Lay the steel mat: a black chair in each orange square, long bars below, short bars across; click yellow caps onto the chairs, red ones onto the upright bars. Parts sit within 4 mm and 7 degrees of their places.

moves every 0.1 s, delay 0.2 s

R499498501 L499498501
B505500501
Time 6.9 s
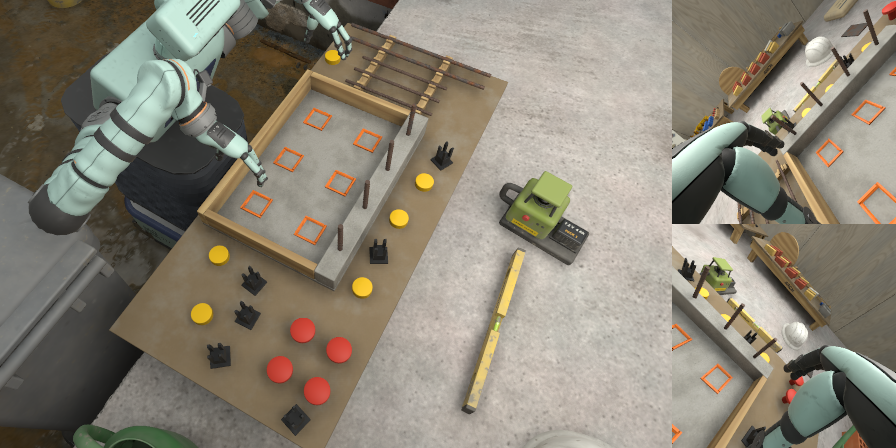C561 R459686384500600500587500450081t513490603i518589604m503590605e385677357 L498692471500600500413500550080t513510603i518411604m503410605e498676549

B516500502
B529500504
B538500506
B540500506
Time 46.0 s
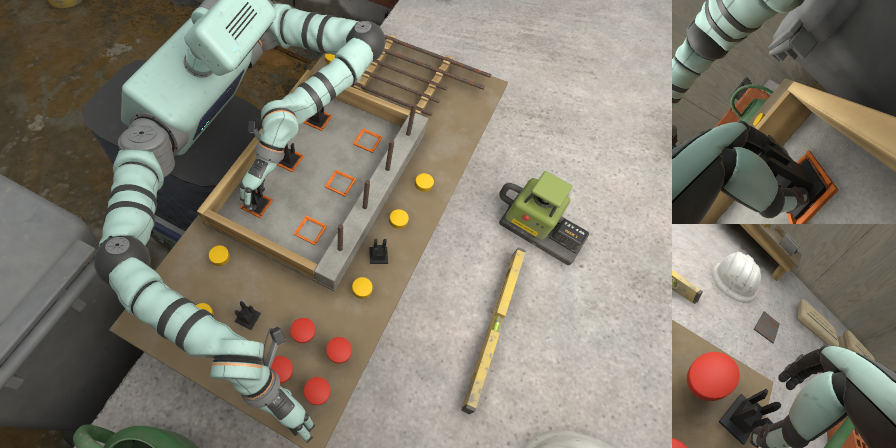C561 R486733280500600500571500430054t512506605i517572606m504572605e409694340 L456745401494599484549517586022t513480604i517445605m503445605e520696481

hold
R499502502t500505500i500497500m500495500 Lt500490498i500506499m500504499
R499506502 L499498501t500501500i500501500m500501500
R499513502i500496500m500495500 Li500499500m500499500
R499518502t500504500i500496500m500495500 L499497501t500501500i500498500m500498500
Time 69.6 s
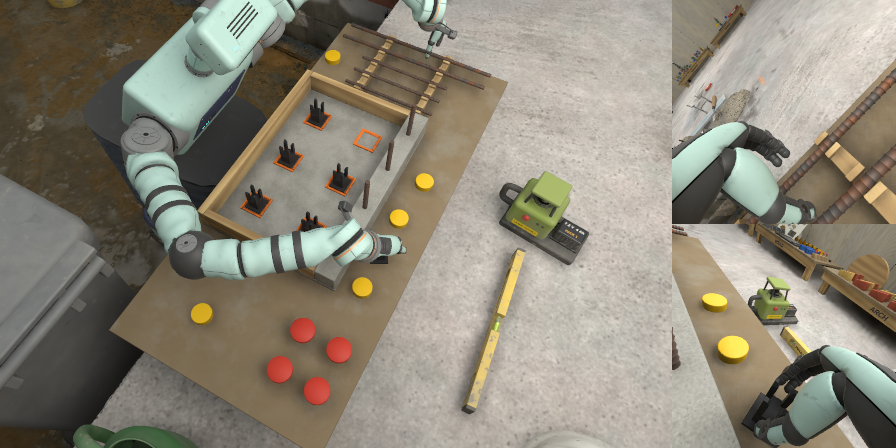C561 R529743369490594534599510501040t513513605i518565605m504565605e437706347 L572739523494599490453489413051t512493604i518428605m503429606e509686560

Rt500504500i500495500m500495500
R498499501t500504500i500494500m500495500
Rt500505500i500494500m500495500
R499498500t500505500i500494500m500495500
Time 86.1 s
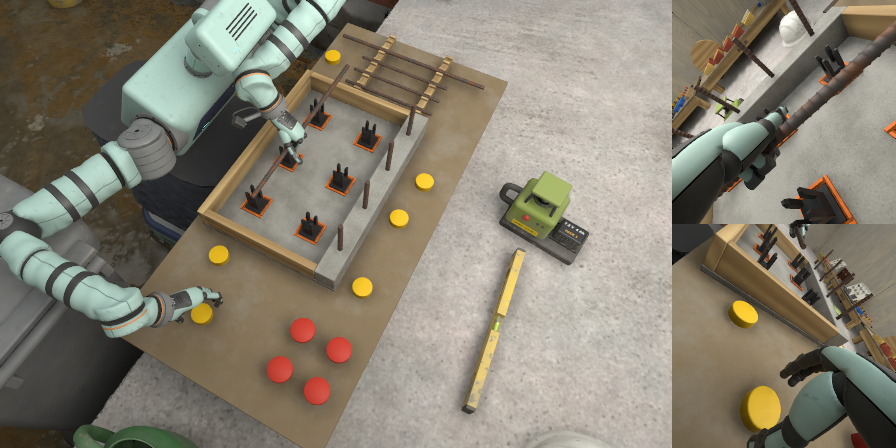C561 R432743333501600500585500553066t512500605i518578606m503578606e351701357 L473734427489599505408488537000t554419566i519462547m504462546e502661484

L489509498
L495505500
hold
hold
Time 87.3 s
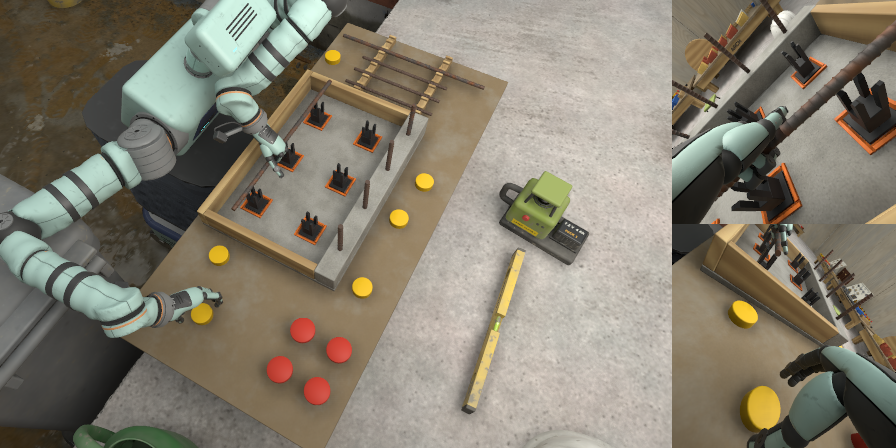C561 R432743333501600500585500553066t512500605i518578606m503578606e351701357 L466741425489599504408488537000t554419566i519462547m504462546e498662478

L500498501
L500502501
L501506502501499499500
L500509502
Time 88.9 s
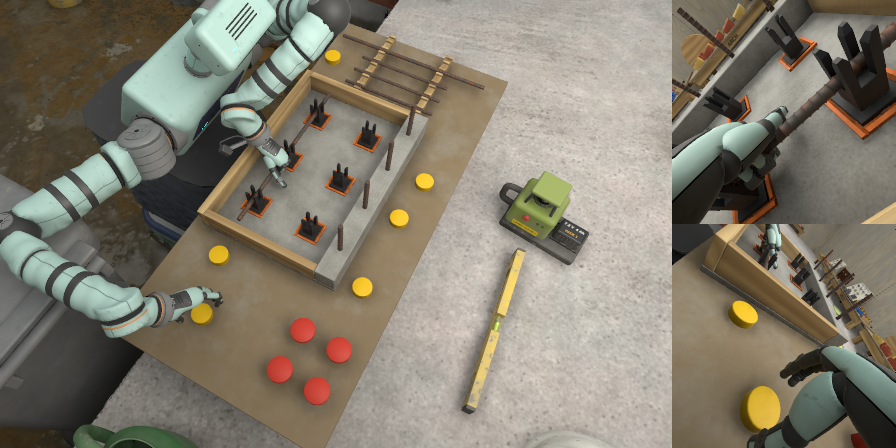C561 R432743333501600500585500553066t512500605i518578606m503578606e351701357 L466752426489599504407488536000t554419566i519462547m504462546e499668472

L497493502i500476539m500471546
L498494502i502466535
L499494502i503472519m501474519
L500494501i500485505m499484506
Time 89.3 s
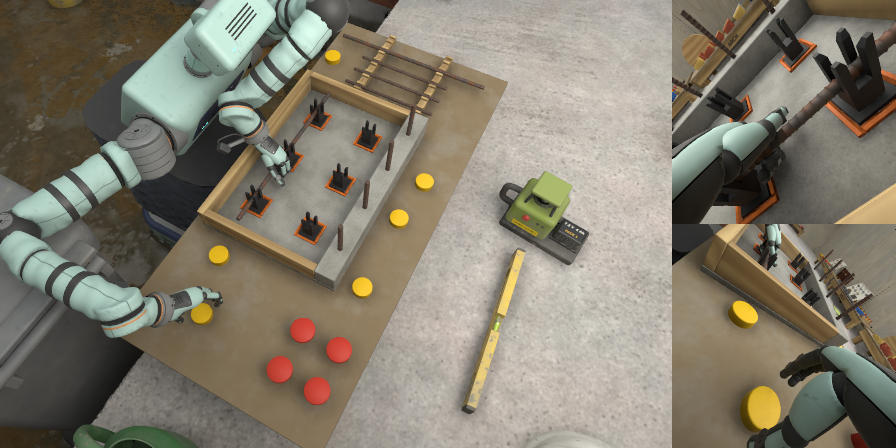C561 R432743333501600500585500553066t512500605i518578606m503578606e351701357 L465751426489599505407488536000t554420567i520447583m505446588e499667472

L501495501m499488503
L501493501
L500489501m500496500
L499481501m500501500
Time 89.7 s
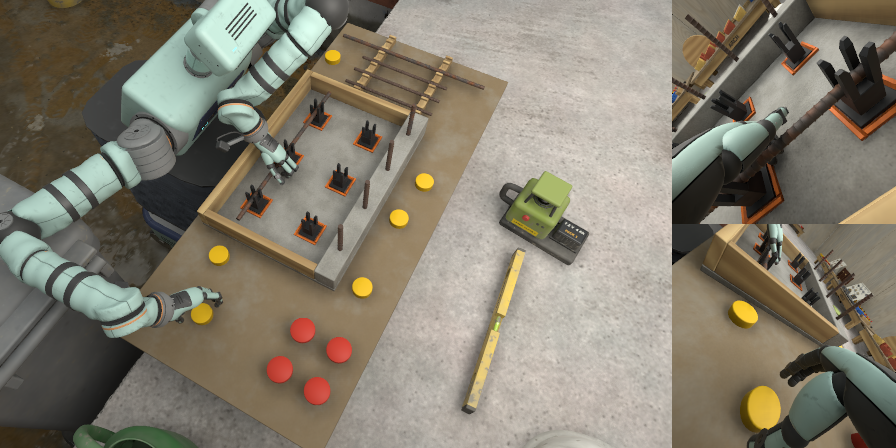C561 R432743333501600500585500553066t512500605i518578606m503578606e351701356 L465748426489599505407488536000t554420567i520432589m504428594e498666473

L499476501
L502477501m500502500
L507482502
L516487502
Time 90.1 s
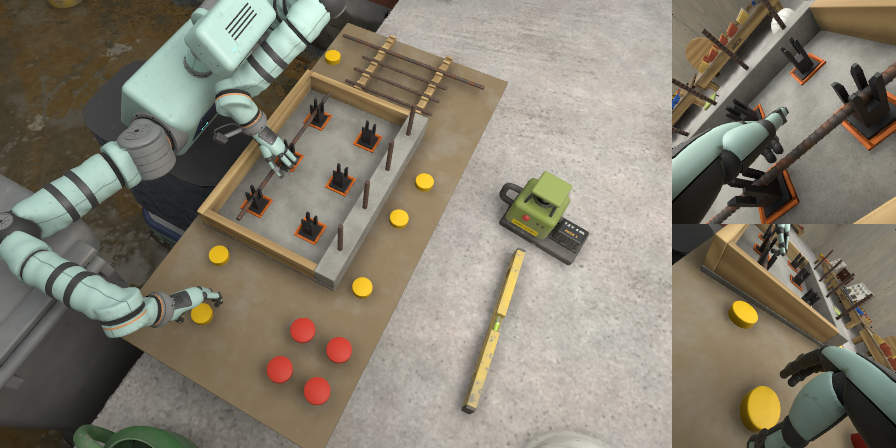C561 R432743333501600500585499553066t512500605i518578606m503578606e351701357 L466740426489599505407488536000t554420567i520432589m504429594e498661478

L525490502
L536491504500498500500e525511522
L544491507500496500500i500501500e527513527
L549491511500492499500e523510530
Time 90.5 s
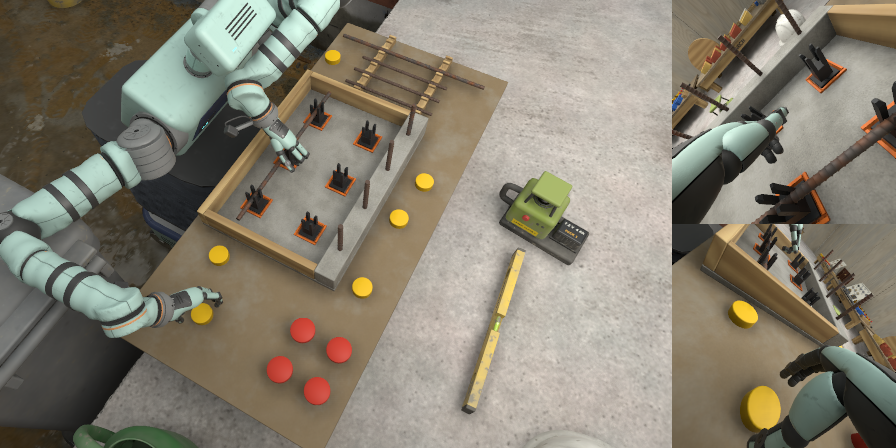C561 R432743333501600500585499553066t512500605i518578606m503578606e351701356 L477735427489599505407488535000t554420567i520432589m504429594e505662487

L552492514500488499500
L552492518500485499500
R499498501 L550493522500483499500
L548494526500482499500
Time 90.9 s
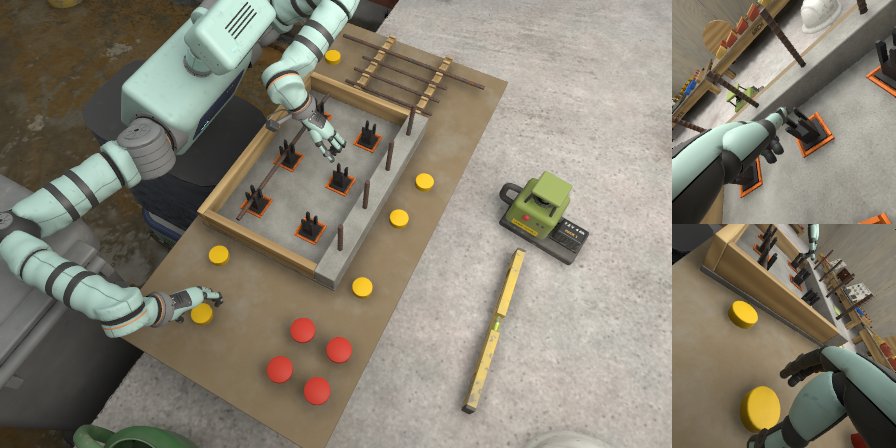C561 R432743333501600500585499553066t512500605i518578606m503578606e351701357 L499732432488599503403488519000t554420567i520433589m504429593e513665501

L545495530500481499500
L541495534500481499500
L538496536500481499500
L535497537500480499500
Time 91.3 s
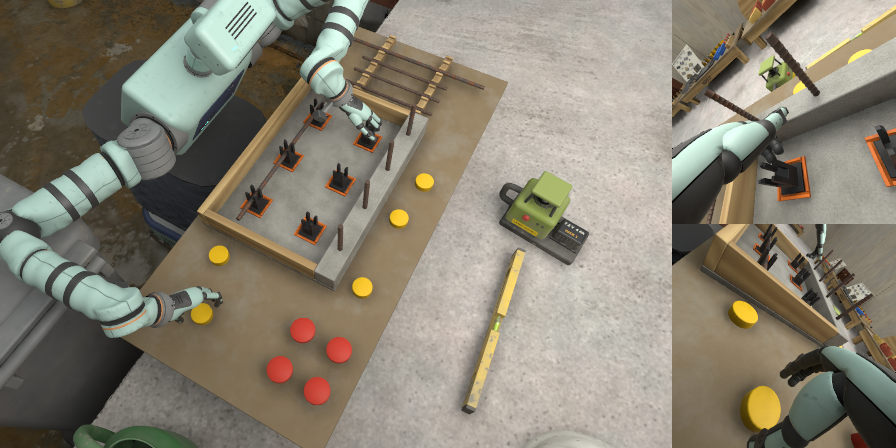C561 R432743333501600500585499553066t512500605i518578606m503578606e351701357 L520731445488599499401488491000t554420567i520433589m504429593e516667515

L533497538500480499500
L531497539500481499500
L530497540501481499500
L529497542501481499500e499509524
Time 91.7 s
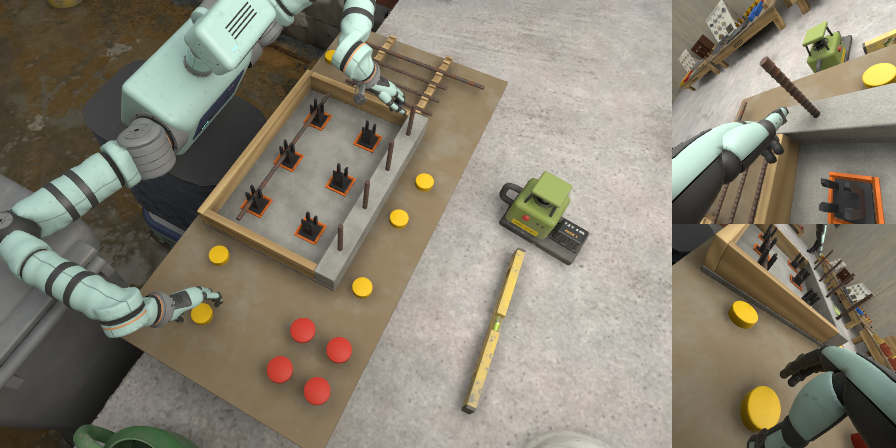C561 R432743333501600500585499553066t512500605i518578606m503578606e351701357 L535730461489599495408488463000t554420567i520433589m504429593e515668529

L528498543501481499500
L528498545501480499500
L528498546500481498500
L527500548500482499500e498514523
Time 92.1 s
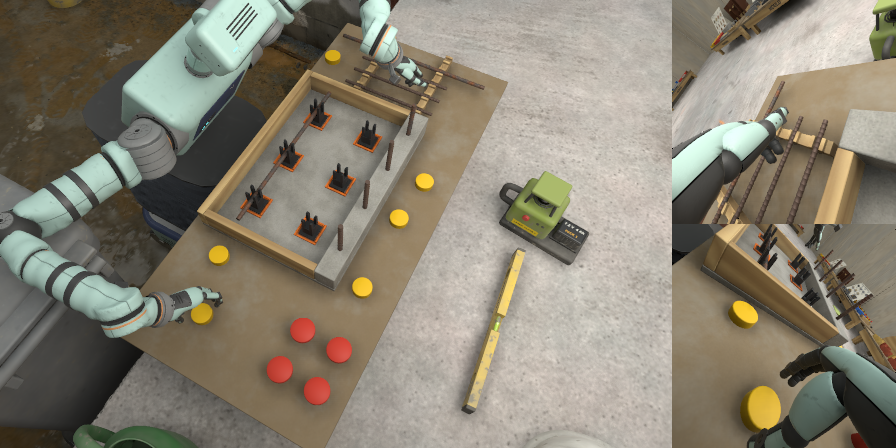C561 R432743333501600500585500553066t512500605i518578606m503578606e351701357 L548730480491599493423489438000t554420567i520433589m504429593e514672540

L527502549501482499500e499517521
L525505546501484499500e499516518
L522508541501486499500
L517511532501489499500
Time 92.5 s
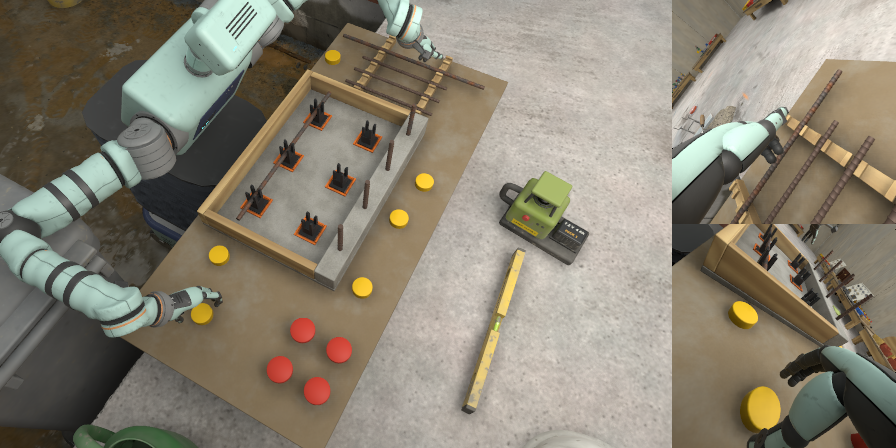C561 R432743333501600500585500553066t512500605i518578606m503578606e351701357 L560732501493599491441489420000t554420567i520433589m504429593e512679551

L511514523500492499500
L506512513500495499500
L502509506
hold
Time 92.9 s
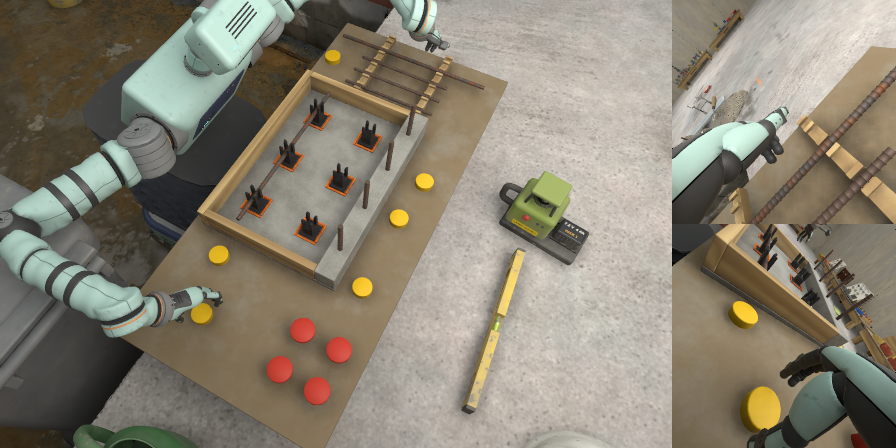C561 R432743333501600500585500553066t512500605i518578606m503578606e351701357 L565737511495599491452489413000t554420567i520433589m504429593e512683555

hold
L499498500
hold
L499499500500499500500
hold
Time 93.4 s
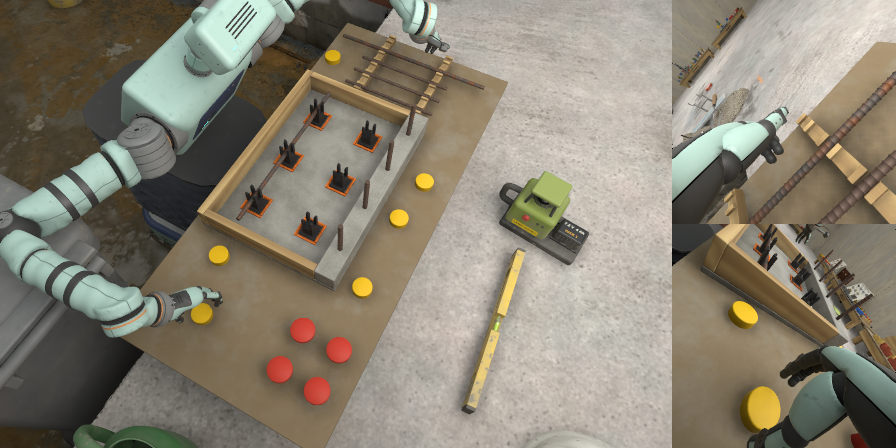C561 R432743333501600500585500553066t512500605i518578606m503578606e351701357 L566739512496599491452490413000t554420567i520433589m504429593e512683555

L499501501
L499505501
L499510500
L499515500
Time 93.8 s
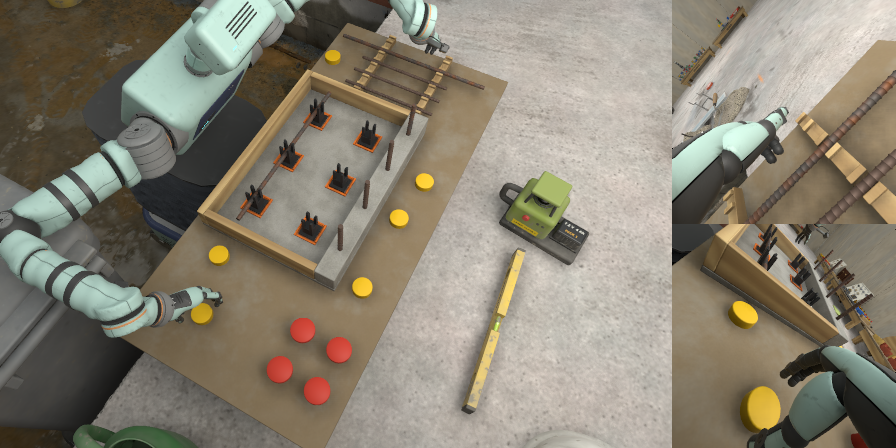C561 R432743333501600500585500553066t512500605i518578606m503578606e351701357 L565740511496599491453490412000t554420567i520433589m504429593e512683555

L499516501
L499515501
L498513499
L497511496
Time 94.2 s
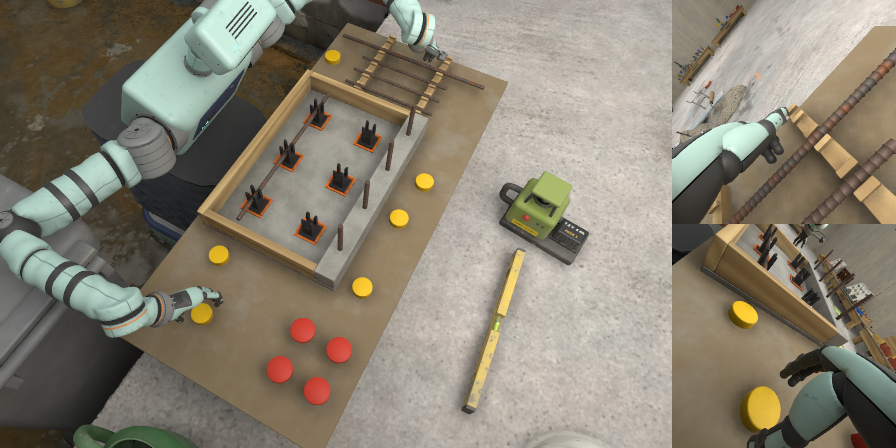C561 R432743333501600500585500553066t512500605i518578606m503578606e351701357 L565748511496599491453490412000t554420567i520433589m504429593e513685554

L495508493
L494504492
L495500494
hold
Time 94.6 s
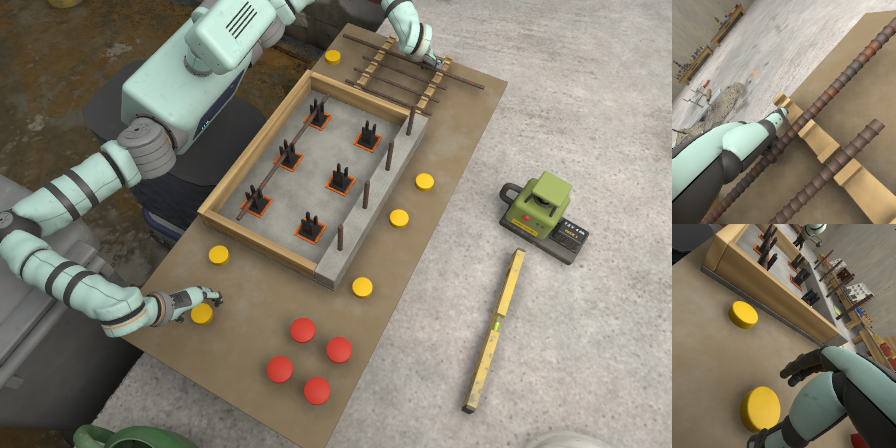C561 R432743333501600500585500553066t512500605i518578606m503578606e351701357 L564752508496600491453490412000t554420567i520433589m504429593e515686552

L499498500
hold
Li500500499
Lm500512493
hold
L499497501m500512493
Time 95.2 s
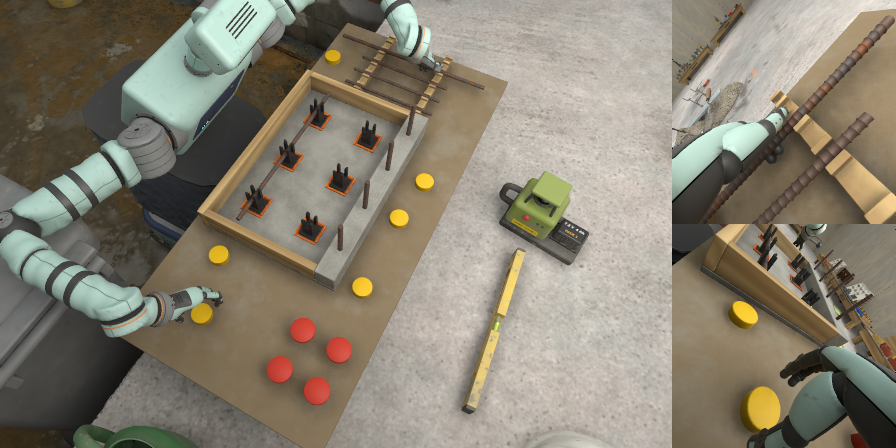C561 R432743333501600500585500553066t512500605i518578606m503578606e351701357 L563752508496599491453490412000t554420567i520433588m504429593e515685552

Lm500510492
Li500505496m500503498
Lt499499500i499506496m500503497
Lt498499499i499507496m500504497
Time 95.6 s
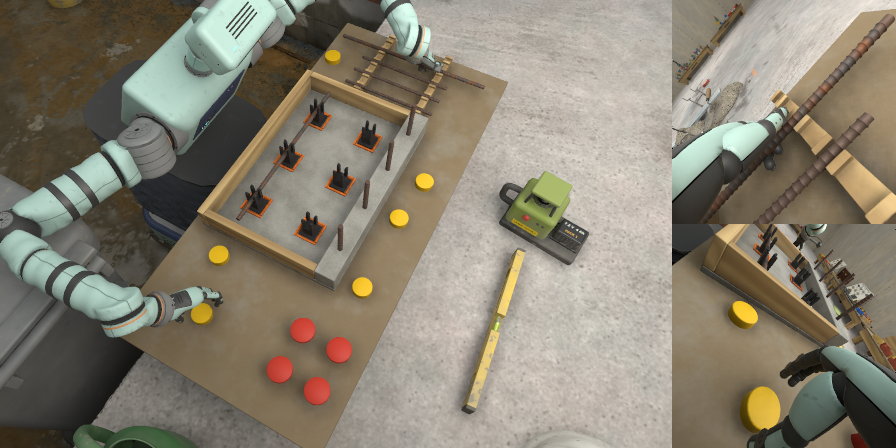C561 R432743333501600500585500553066t512500605i518578606m503578606e351701357 L563752508495599491453490412000t554420567i520433588m504444584e515685552

Lt496498499i499506497m500504496
Li500507496m500505495
Lt496498499i500506496m500504495
Lt496498499i500505496
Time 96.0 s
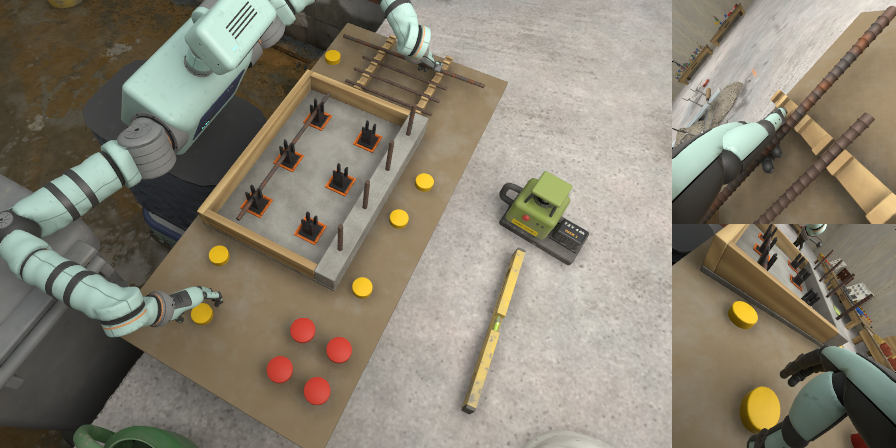C561 R432743333501600500585500553066t512500605i518578606m503578606e351701357 L563752508495599491453490412000t551418566i519440583m504448581e515685552

Li500504497m501503496
Lt497499500i500504497m501503496
Li500504497m500503496
Li500503497m500502496
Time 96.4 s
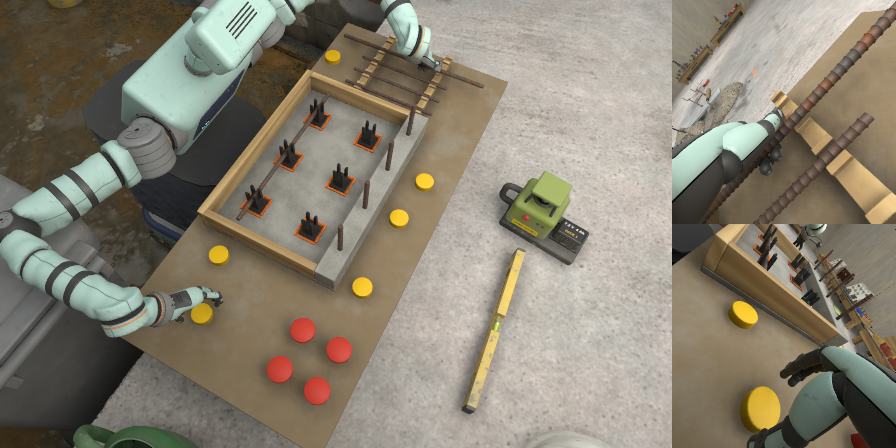C561 R432743333501600500585500553066t512500605i518578606m503578606e351701357 L563752508495599491453490412000t547416566i519446579m504451576e515685552

Li500503497m500502496
Li500503497m500502496
Li500503497m500502496
Li500503497m500502496
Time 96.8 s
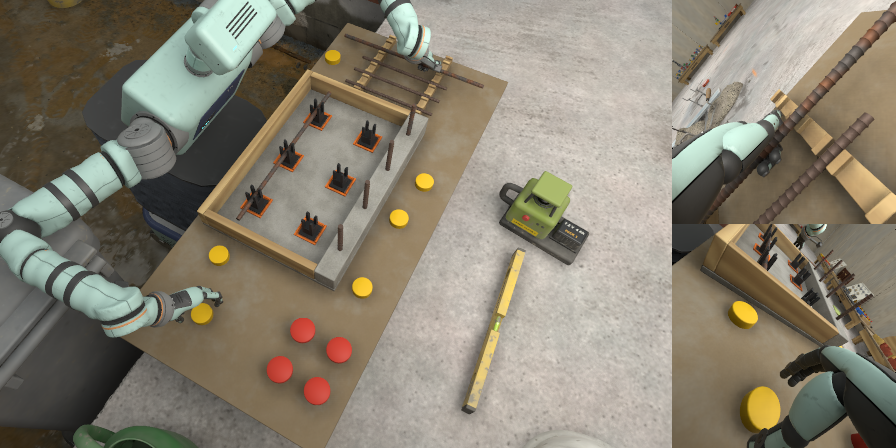C561 R432743333501600500585500553066t512500605i518578606m503578606e351701357 L563752508495599491453490412000t546416566i519450576m504454571e515685552

Li500503496m500502496
Lm500501496
Li500502496m500501496
Li500502496m500501496
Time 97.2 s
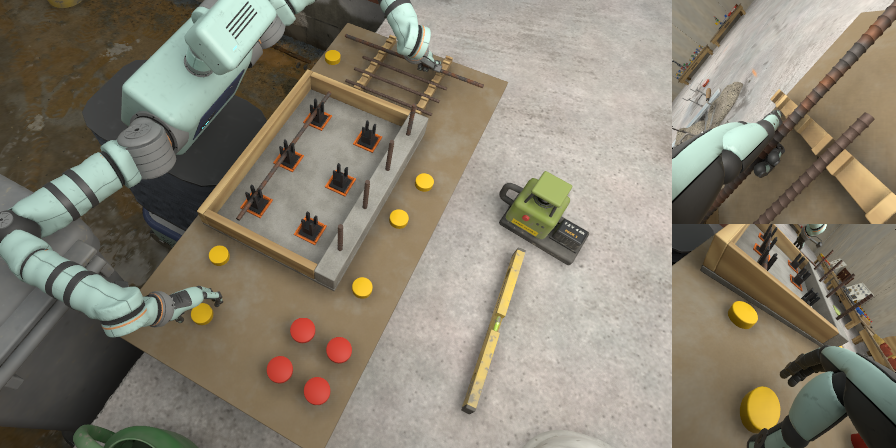C561 R432743333501600500585500553066t512500605i518578606m503578606e351701357 L563752508496599491453490412000t546416566i519454572m504456567e515685552

Lm500501496
Lt502501500i500502496m500501496
Lt504502501i500502496m500501496
Lt507503501m500501496
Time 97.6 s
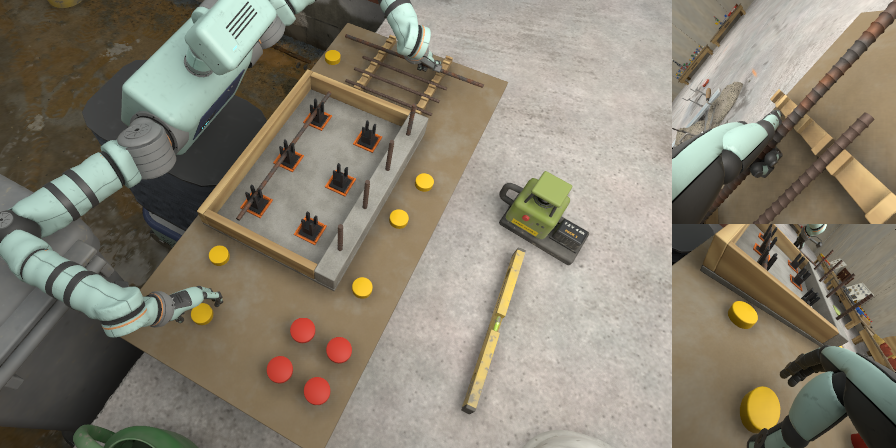C561 R432743333501600500585500553066t512500605i518578606m503578606e351701357 L563752508496599491453490412000t546416566i519456568m504457563e515685552

Lt507503502i500501496
Li500501496m500500496
hold
Li500501496m500500496
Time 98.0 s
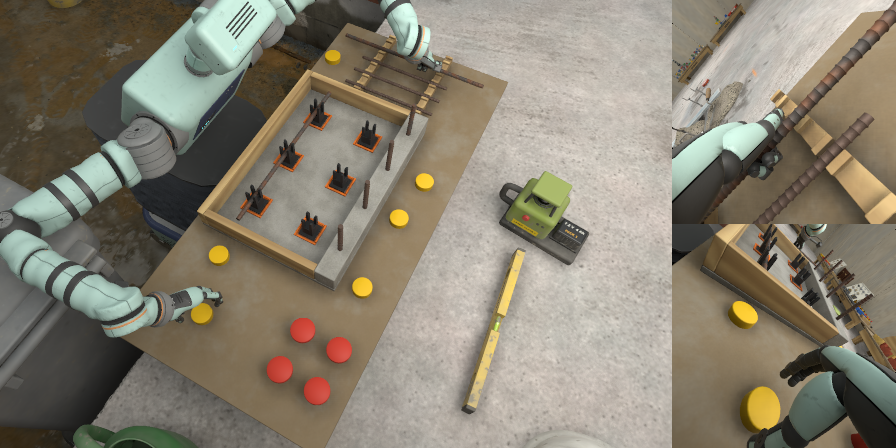C561 R432743333501600500585500553066t512500605i518578606m503578606e351701357 L563752508496599491453490412000t551418566i519458564m504458560e515685552

hold
Li500501497m500500497
L499495500i500500497m500500497
L499492500i500500497m500500497
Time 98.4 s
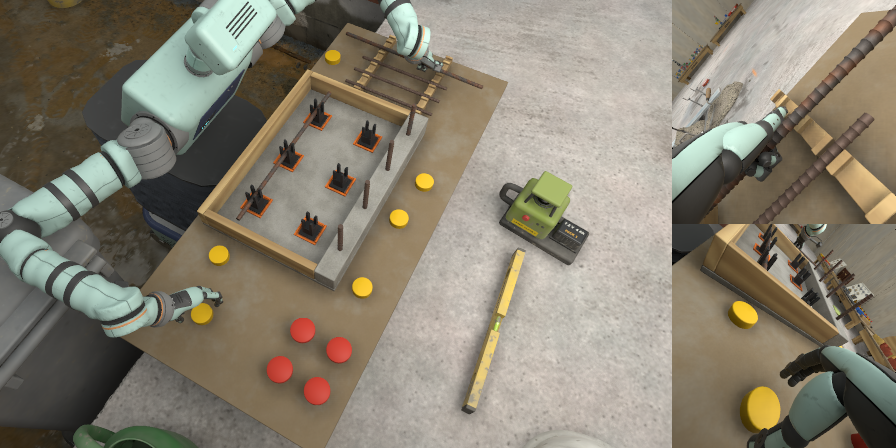C561 R432743333501600500585500553066t512500605i518578606m503578606e351701357 L563752508496599491453490412000t553419567i519460560m504458557e515685552

L499486498500502501500i500500497m500500497
L497478494501504501500i500500497m500499497
L494470486501507500500i500500497m500499497
L492466478501511500500i500500497m500499497
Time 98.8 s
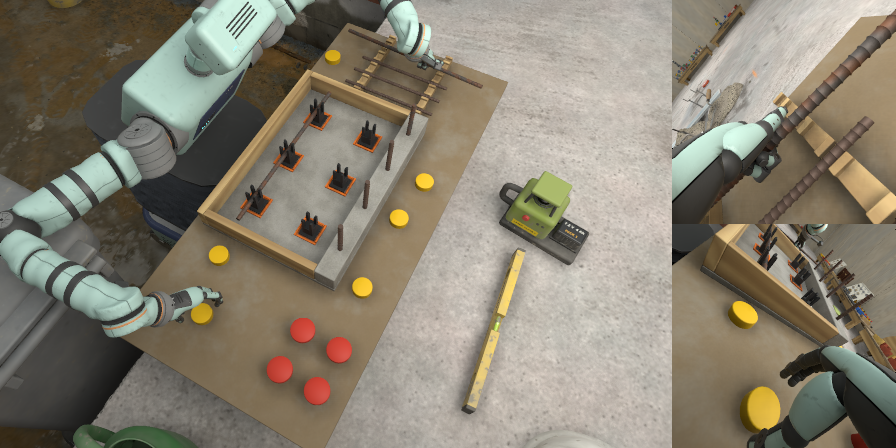C561 R432743333501600500585500553066t512500605i518578606m503578606e351701357 L563748507495599491452489413000t553419567i519460557m504458554e514684552

L489464471501514500500i500500497
L486463467501517500500i500500497m500499497
L484464465501518500500i501500497m500499497
L483468466500518500500i501500497m500499497
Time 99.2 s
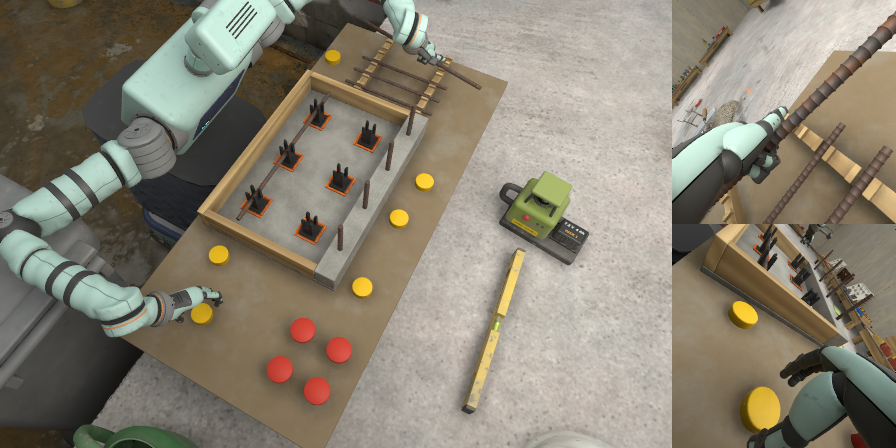C561 R432743333501600500585500553066t512500605i518578606m503578606e351701357 L559734496494600493437491423000t553419567i519461554m504458553e514678548

L482472467500519500500i500500497m500499497
L480476467500519500500i500499497m500499497
L478480467500518500500i500499497m500499497
L477483468500518499500i500499497m500499497
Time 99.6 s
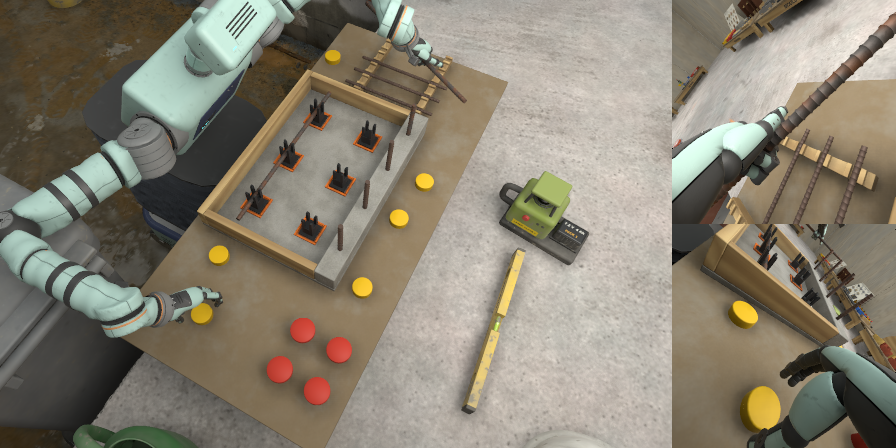C561 R432743333501600500585500553066t512500605i518578606m503578606e351701357 L552721480493600495417491445000t554419567i519462552m504459551e514673541

L475487468500519499500i500499497m500499497
L474490468500519500500m500499497
L473494468500518500500i500499497m500499497
L472497468500518500500m500499497
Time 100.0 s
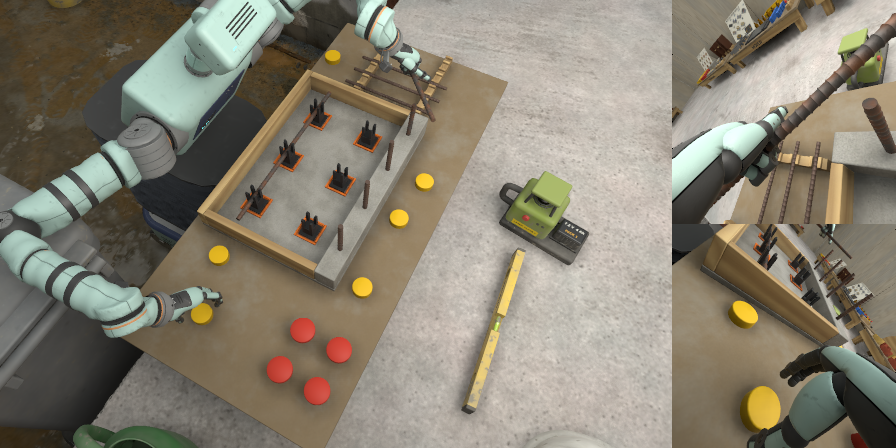C561 R432743333501600500585500553066t512500605i518578606m503578606e351701357 L542715465493600498405493471000t553419567i519461550m504460550e514669534

L471500467500518500500m500499497
L471503466499519500500m500499497
L471505464499519500500m500499497
L470508462499518499500m500499497
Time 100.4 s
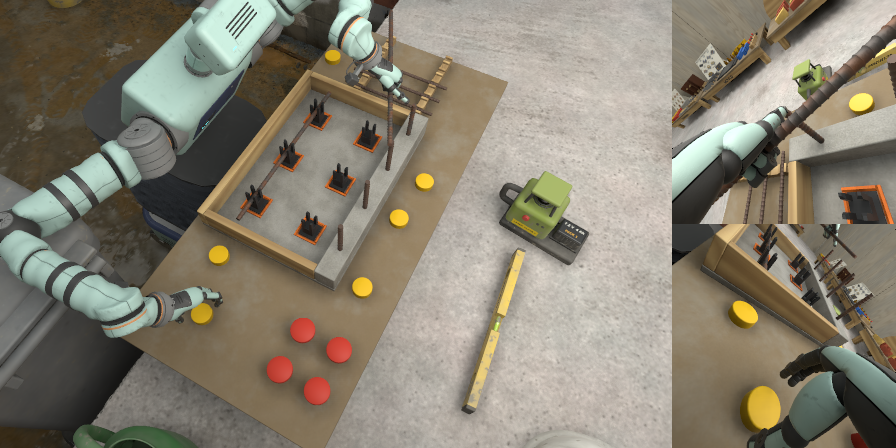C561 R432743333501600500585500553066t512500605i518578606m503578606e351701357 L529715450493600500400493498000t554419567i519462548m504461548e515667524

L469510460499517499500m500499497
L469513459499516500500
L470516460499513500500m500499497
L471519460499509500500
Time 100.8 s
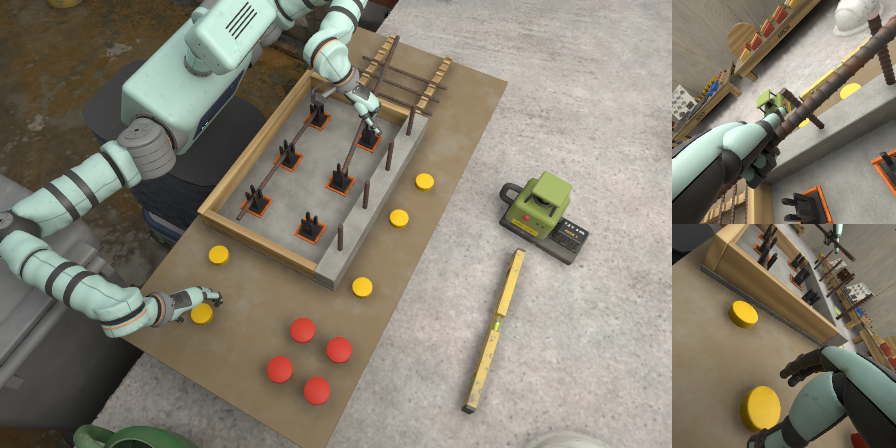C561 R432743333501600500585500553066t512500605i518578606m503578606e351701357 L516720432495600502404495526000t554419567i519462548m504461547e516668508

L474522463499505500500
L478525468
L483525475m500498497
L490524484
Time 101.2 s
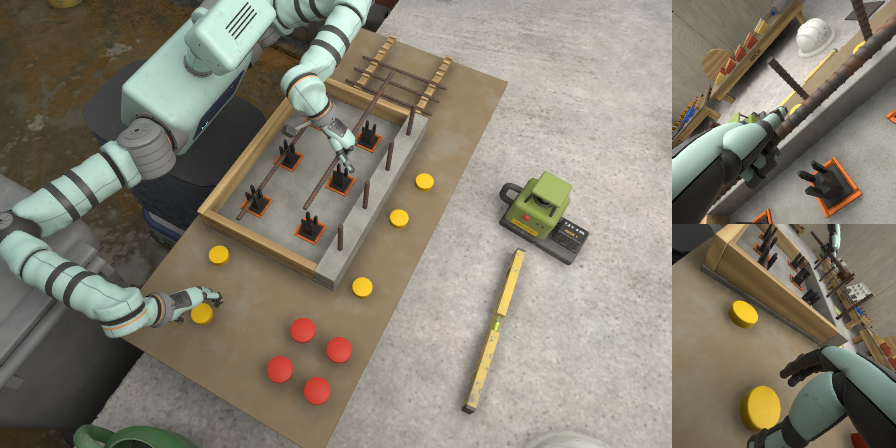C561 R432743333501600500585500553066t512500605i518578606m503578606e351701357 L504729415495600502407495537000t554419567i519462547m504462546e514672489

L495519492
L498513498
L499507501
hold
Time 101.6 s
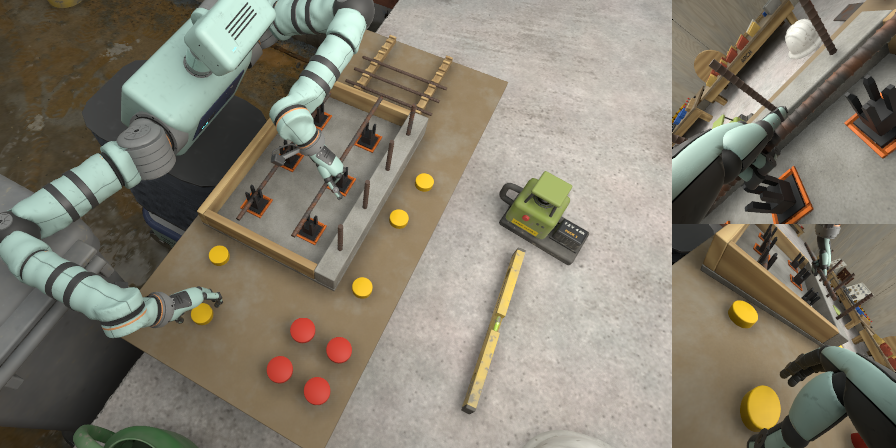C561 R432743333501600500585500553066t512500605i518578606m503578606e351701357 L500740408495600502407495537000t553419567i519462547m504462546e513677482

L500498501
hold
hold
L500497502501501500500
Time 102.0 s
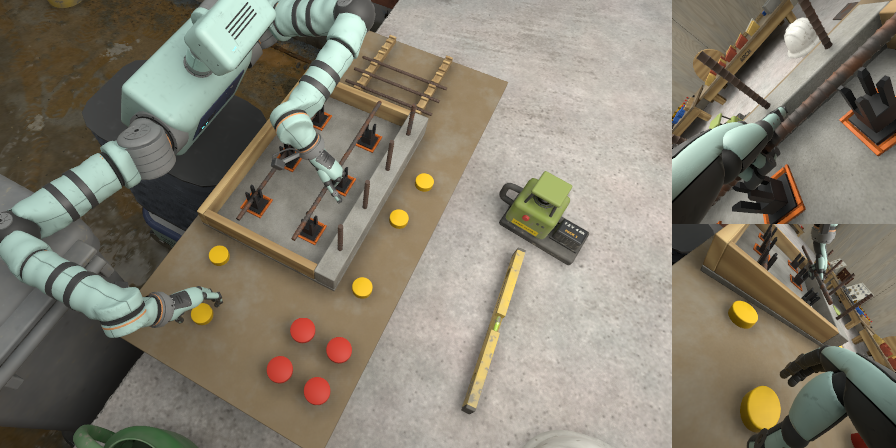C561 R432743333501600500585500553066t512500605i518578606m503578606e351701357 L500741408495600501407495537000t553419567i519462547m504462546e513677481

L501497503501501499500
L501501502501501499500
L500505501
L499508501
L499510502
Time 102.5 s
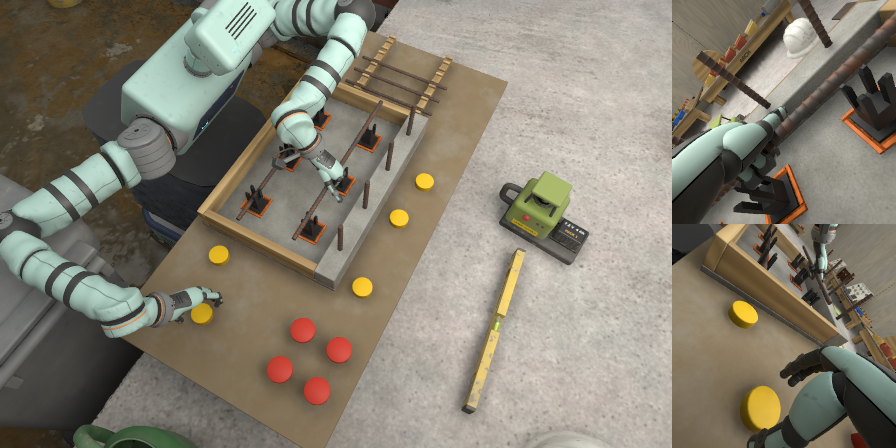C561 R432743333501600500585500553066t512500605i518578606m503578606e351701357 L500742408495600503408495538000t553419567i519462547m504462546e514678481

L499512502
L500513501
L500511501
L499507501
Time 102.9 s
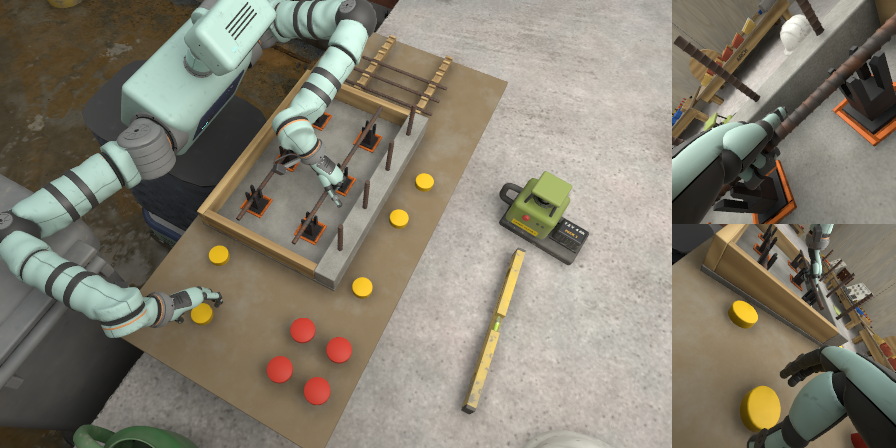C561 R432743333501600500585500553066t512500605i518578606m503578606e351701357 L500748408495600503408494538000t553418567i519462547m504462546e514682480

L499504501
L500502502
hold
hold
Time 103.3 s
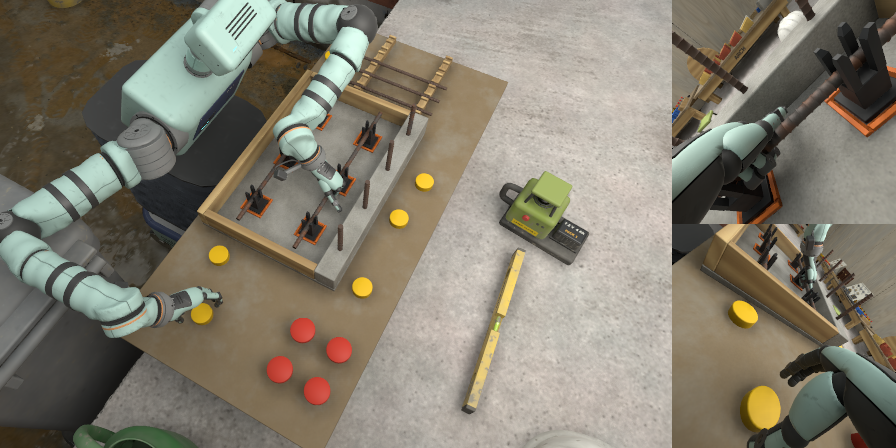C561 R432743333501600500585500553066t512500605i518578606m503578606e351701357 L500752408495600503408495538000t553418567i519462547m504462546e515683479

L499498501
hold
Li501499498m500499497
L499498502i500501507m500502508
L498497502i500493527m500495529
L497495502i500474539m500471546
